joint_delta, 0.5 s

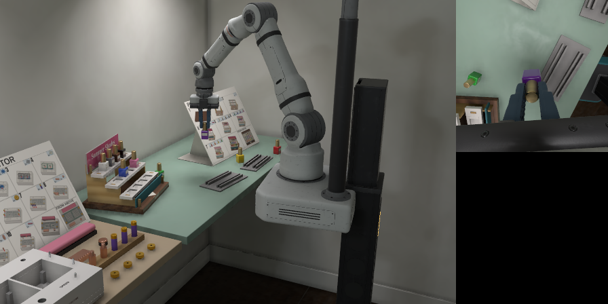R joints 31 27 104 -1 49 46, 503 -272 218, -1 -1 -100, -97 -23 1, 17. Torso joints 570. Camera -242 1734 807, 29 -90 -31, -95 -31 1

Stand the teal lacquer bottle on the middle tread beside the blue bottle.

R340507445504546273494
